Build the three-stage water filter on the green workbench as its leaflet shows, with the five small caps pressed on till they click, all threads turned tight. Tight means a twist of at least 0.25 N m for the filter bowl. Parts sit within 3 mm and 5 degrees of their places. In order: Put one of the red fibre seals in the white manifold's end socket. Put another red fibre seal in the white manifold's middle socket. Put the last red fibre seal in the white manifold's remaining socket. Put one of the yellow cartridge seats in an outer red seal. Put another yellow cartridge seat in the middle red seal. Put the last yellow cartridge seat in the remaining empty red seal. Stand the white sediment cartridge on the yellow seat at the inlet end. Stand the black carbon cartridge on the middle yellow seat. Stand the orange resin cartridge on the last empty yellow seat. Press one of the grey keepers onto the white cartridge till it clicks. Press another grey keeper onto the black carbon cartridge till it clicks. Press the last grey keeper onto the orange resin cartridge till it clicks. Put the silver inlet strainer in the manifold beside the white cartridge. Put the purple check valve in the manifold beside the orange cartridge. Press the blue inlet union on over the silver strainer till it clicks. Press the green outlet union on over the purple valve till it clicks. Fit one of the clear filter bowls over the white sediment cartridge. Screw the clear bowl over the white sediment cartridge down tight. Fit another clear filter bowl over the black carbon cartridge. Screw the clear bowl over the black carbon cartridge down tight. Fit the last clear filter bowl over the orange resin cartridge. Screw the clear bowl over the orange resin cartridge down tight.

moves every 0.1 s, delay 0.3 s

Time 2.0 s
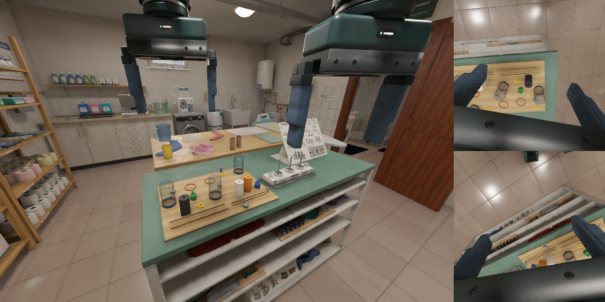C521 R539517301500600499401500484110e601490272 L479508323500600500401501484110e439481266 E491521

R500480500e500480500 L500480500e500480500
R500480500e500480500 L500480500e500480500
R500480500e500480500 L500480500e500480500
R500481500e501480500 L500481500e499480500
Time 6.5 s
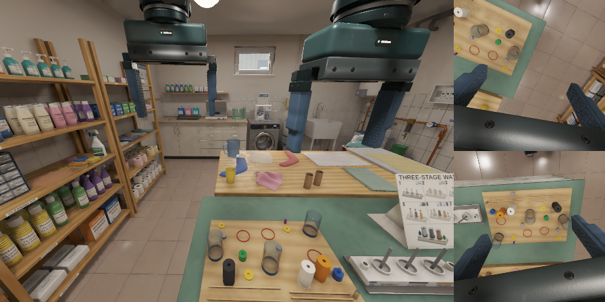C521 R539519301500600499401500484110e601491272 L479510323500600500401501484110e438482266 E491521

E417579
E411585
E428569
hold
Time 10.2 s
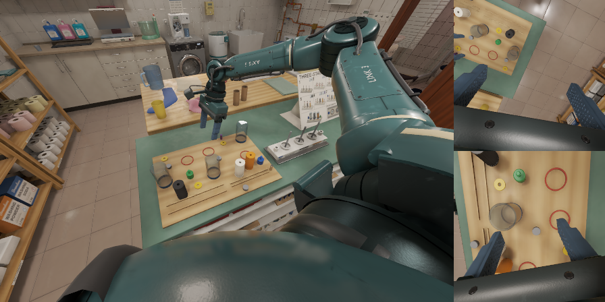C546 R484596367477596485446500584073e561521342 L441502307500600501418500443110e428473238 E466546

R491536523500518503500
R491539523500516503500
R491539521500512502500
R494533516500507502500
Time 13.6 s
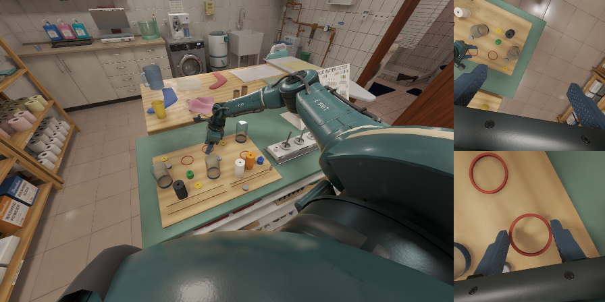C546 R479628384464593497489499599057e551540345 L441502307500600501418500443110e428473238 E466546

R530456501500503499500
R540465502500503499500
R547474502499503500500
R552484502499503500500
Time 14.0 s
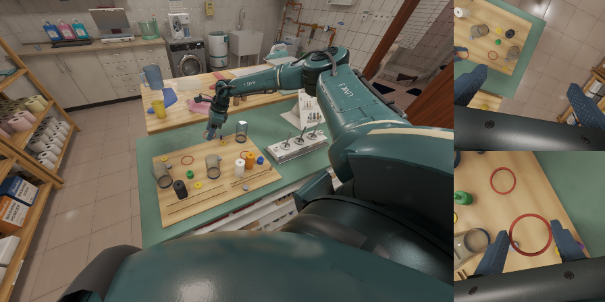C546 R484609384464593497490500600057e559531344 L441502307500600501418501443110e428473238 E466546

R554490502500503500500
R554494502500503500500
R555496502499502499500
R555497503499502499500
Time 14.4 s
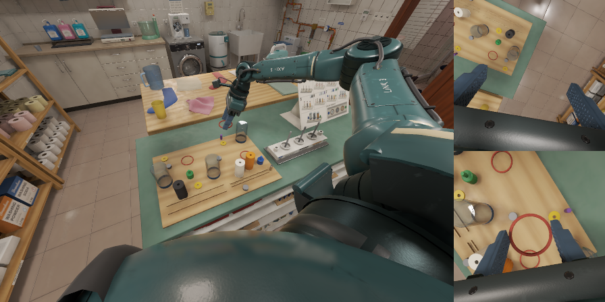C546 R503597385464593498495500600057e577528338 L441502307500600501418501443110e428473238 E466546

R555497503500503500500
R555498502500503500500
R555499502500503499500
R554502502500503499500
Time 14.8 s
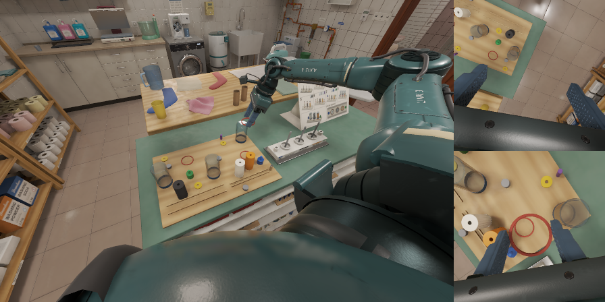C546 R526595386464593499499500600057e593532329 L441502307500600501418501443110e428473238 E466546

R553508502500503499500
R550519502500503500500
R545529502500503500500
R533538502500503499500
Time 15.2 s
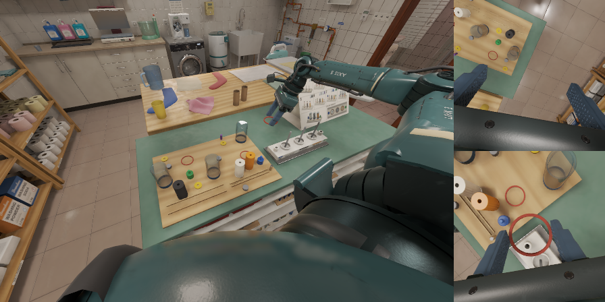C546 R550594386464593502503500600057e604537320 L441502307500600501418501443110e428473238 E466546

R521542502500502499500
R511537501500502500500
R504527500
R501514500
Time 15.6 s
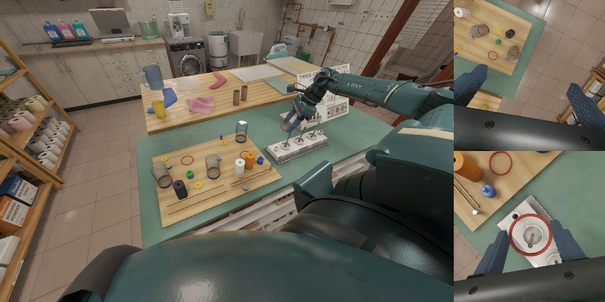C546 R569606387464593503508500600057e607540315 L441502307500600501418501443110e428473238 E466546

hold
hold
hold
hold
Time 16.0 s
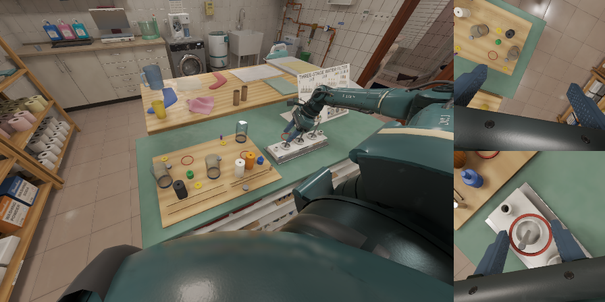C546 R572618387464593503510500600057e606541317 L441502307500600501418501443110e428473238 E466546

R501508498501500502500
R502517496501500504500
R503521495501500506500
R502520495501500506500
R502515497
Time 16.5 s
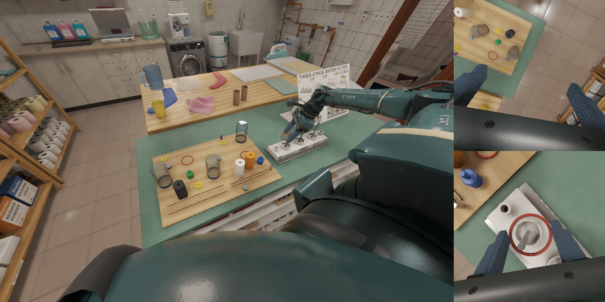C546 R572619387463593504509499600057e606541317 L441502307500600501418501443110e428473238 E466546

R500510499501500501500
R499505500
R499502500
R498500500
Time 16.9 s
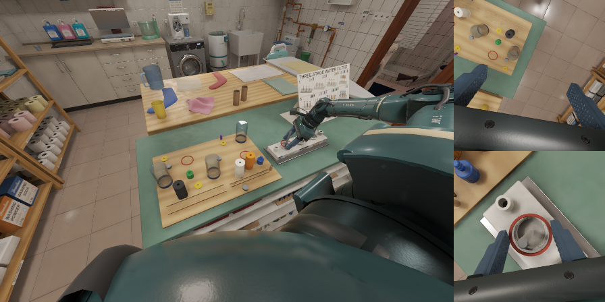C546 R573627385457590505510499600057e605541317 L441502307500600501418500443110e428473238 E466546

hold
R499500500500500499500
R499501500499500498500
R500503500499500497500
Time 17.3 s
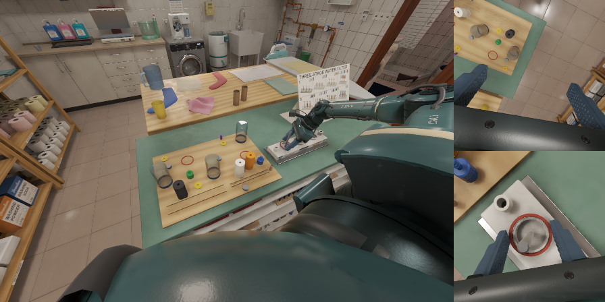C546 R572628385456590506510498600057e605541318 L441502307500600501418500443110e428473238 E466546

R500504500500500496500
R500504500500500495500
R500502500500500496500
R500501500
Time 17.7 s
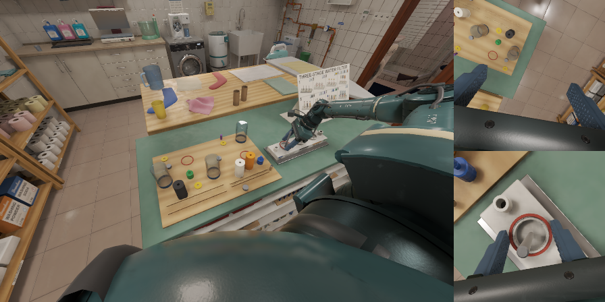C546 R572629385459591505510499600057e604541319 L441502307500600501418500443110e428473238 E466546

hold
hold
R500500500500500500510
hold
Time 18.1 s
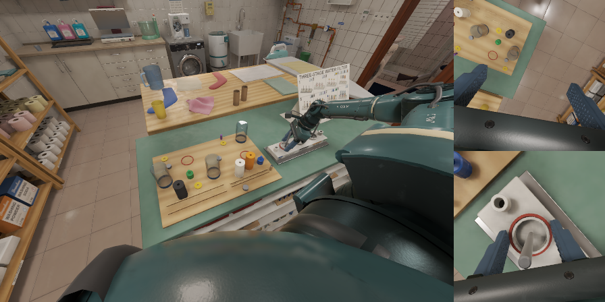C546 R572630385464593505510498600057e604541319 L441502307500600501418501443110e428473238 E466546

hold
hold
R500496500
R500487500
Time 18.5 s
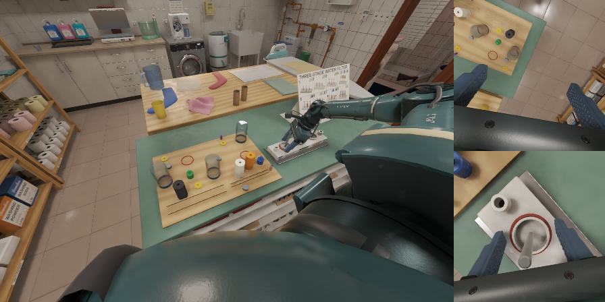C546 R572630385464593505510498600067e604541319 L441502307500600501418500443110e428473238 E466546

R499475500
R499463500
R497455500
R494452499
R485458498499500500500
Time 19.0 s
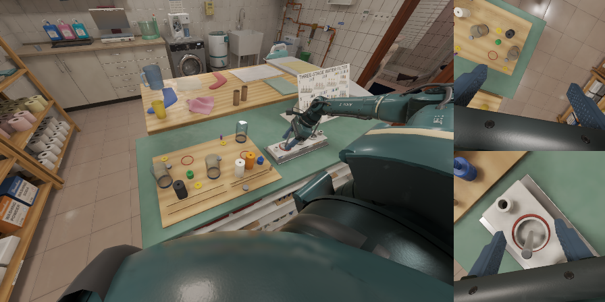C546 R572624385464593505510498600067e606541316 L441502307500600501418500443110e428473238 E466546

R472471496
R466484496
R471494497
R482499498
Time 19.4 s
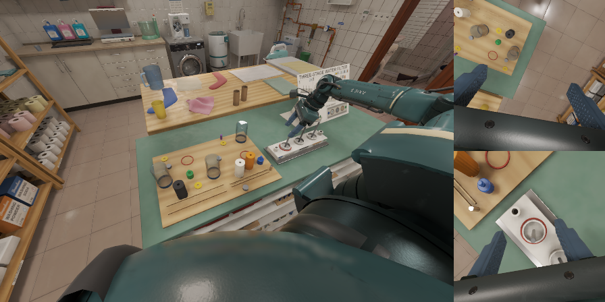C546 R567604384464593505510498599067e609541312 L441502307500600501418500443110e428473238 E466546

R492500499
R498500499
hold
hold
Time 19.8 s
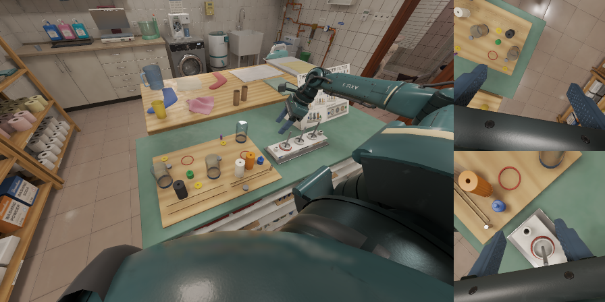C546 R558601383465593505510499600067e608540314 L441502307500600501418500443110e428473238 E466546

hold
R488503501500500500506
R474505502
R460508503
R453509504500501500500
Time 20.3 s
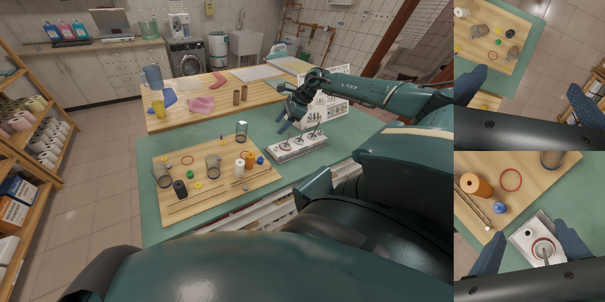C546 R557601383464593505510499600067e608540314 L441502307500600501418500443110e428473238 E466546

R450509504
R450509503
R449510502
R449510502500501500500
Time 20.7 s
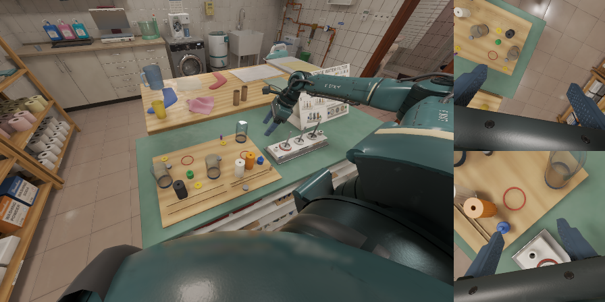C546 R542604385465593505510499599073e602538322 L441502307500600501418500443110e428473238 E466546

R450510500
R450509498500501501500
R450510496
R450510494e462499517
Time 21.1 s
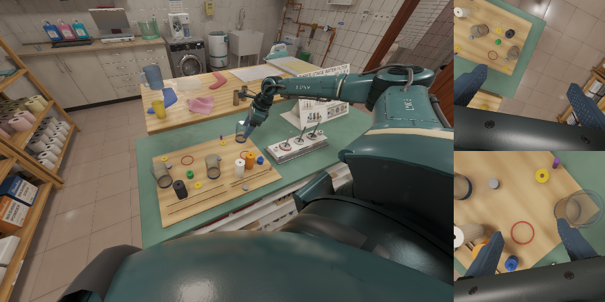C546 R517609386465594505511499599073e586537334 L441502307500600501418500443110e428473238 E466546

R450510491500501500500
R451510489
R452511486
R453511484
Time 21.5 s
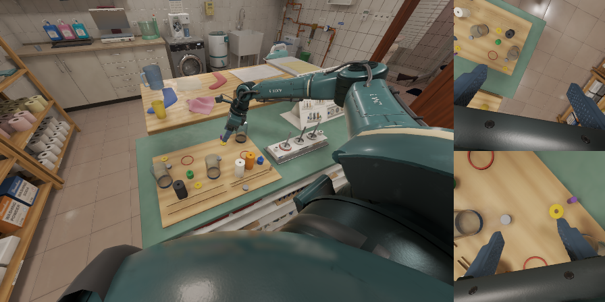C546 R496613384465593505512499599073e570537342 L441502307500600501418500443110e428473238 E466546

R453512482500501500500
R454513482e460502504
R457515482
R462515485500500501500
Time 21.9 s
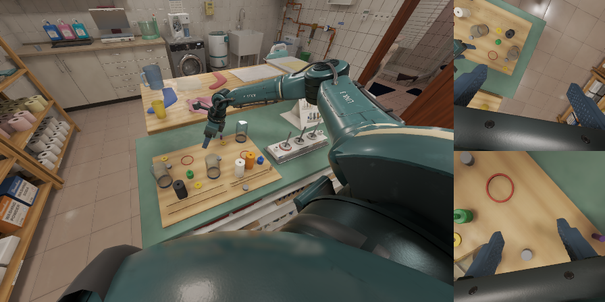C546 R478617379465594505513499599073e558539345 L441501307500600501418500443110e428473238 E466546

R473516489
R484515493
R493509497
hold
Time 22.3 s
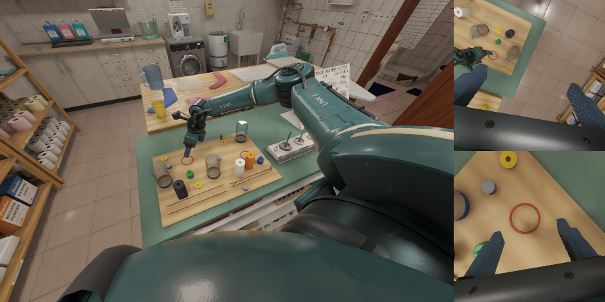C546 R459624372465594505514500599073e542541346 L441502307500600501418500443110e428473238 E466546

hold
hold
R501510502
R502519503500501500500
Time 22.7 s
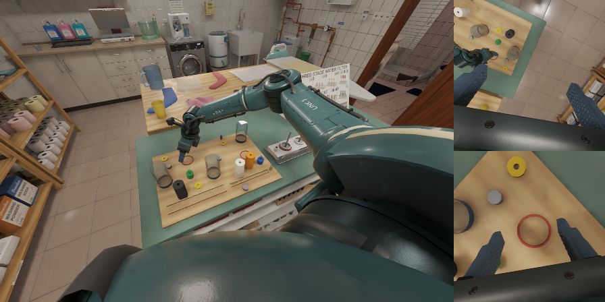C546 R455628370465594505514500599073e537544345 L441502307500600501418500443110e428473238 E466546

R501522502
R500518501
R500514500
R500509500500500500500
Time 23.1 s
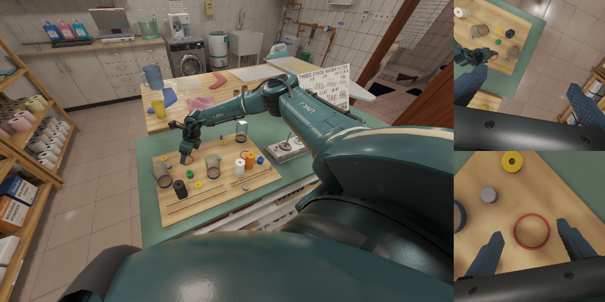C546 R455633371465594505515500599073e536546345 L441502307500600501418500443110e428473238 E466546

R500505500
hold
hold
R500500500500500500481
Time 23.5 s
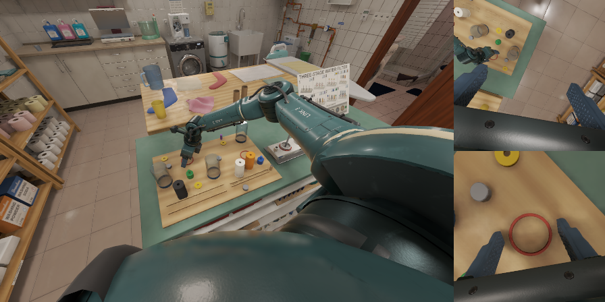C546 R455638371465594505515500599073e535550344 L441502307500600501418501443110e428473238 E466546

hold
hold
hold
hold
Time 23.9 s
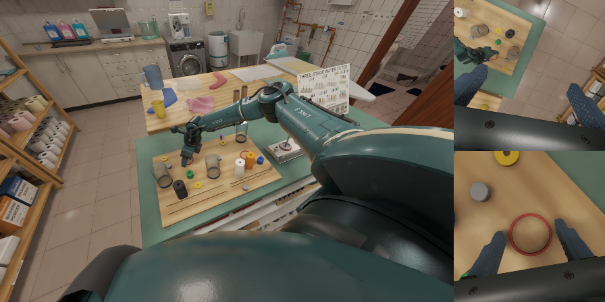C546 R455638371465594505515500599059e535551344 L441502307500600501418501443110e428473238 E466546

hold
R500492500500500500496
R501481500
R505467501
R510457501500501499500
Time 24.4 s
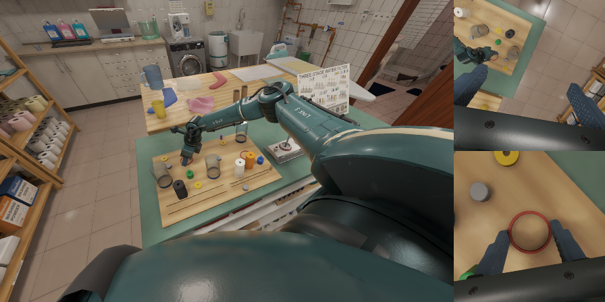C546 R455638371465594505515500599058e535551344 L441502307500600501418501443110e428473238 E466546

R519453501500502499500
R528455501500503500500e533470501
R538463503499504500500
R546472503499505500500
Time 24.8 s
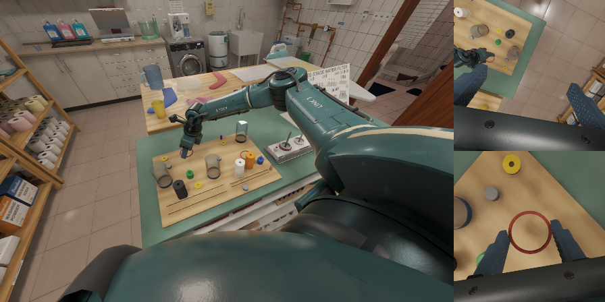C546 R458623371465594506516500599057e540543345 L441502307500600501418501443110e428473238 E466546

R551483503499506500500
R554490504499505499500
R556495504499505499500
R556497504500505500500
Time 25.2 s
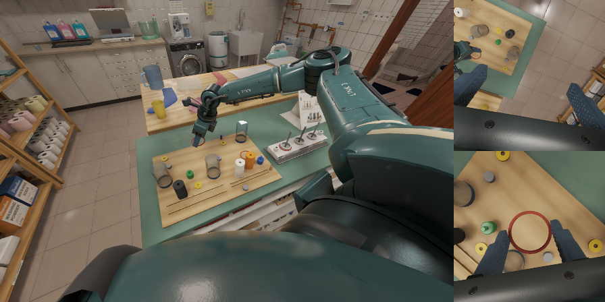C546 R475608372465593508522500597057e557532344 L441502307500600501418501443110e428473238 E466546

R556498504500505500500
R556499504499504499500
R555498504499504499500
R555498504500505500500
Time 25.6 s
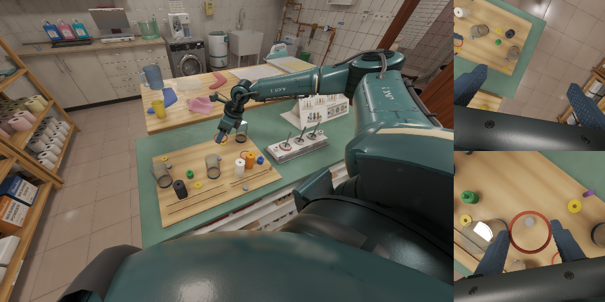C546 R499606374466593511530500595057e579532338 L441502307500600501418501443110e428473238 E466546

R555498504500505500500
R555498504500505500500
R555498504500505499500
R555498504500504499500
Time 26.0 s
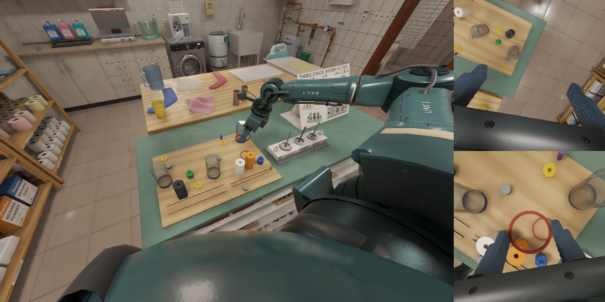C546 R523605375467594513536500593057e597536326 L441502307500600501418501443110e428473238 E466546

R555498504500504500500e520512469
R555498504500505500500e517513472
R555498506500505500500e513512476
R555497508499505499500e509510481
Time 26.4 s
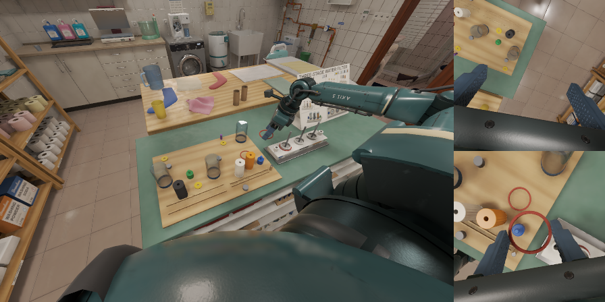C546 R550604376468594515543500590057e611542309 L441502307500600501418501443110e428473238 E466546

R554497511499505499500
R552498516500505499500
R547500526500505499500
R539504534500505499500
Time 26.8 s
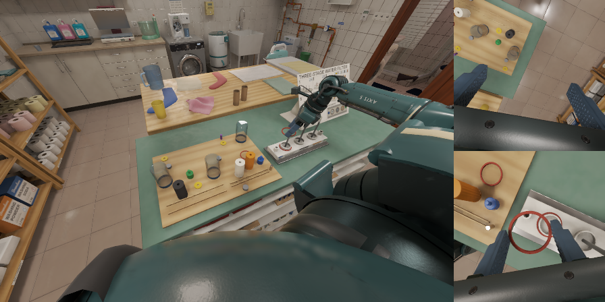C546 R570603379469594516549501587057e615546302 L441502307500600501418501443110e428474238 E466546

R527520531500505499500
R516534523501504500500
R508534513501503499500
R503526506501502499500
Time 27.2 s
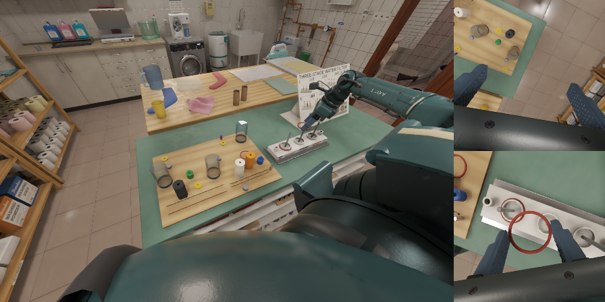C546 R589604390470594518555502584057e614544305 L441502307500600501418501443110e428473238 E466546

R500515502
hold
hold
hold
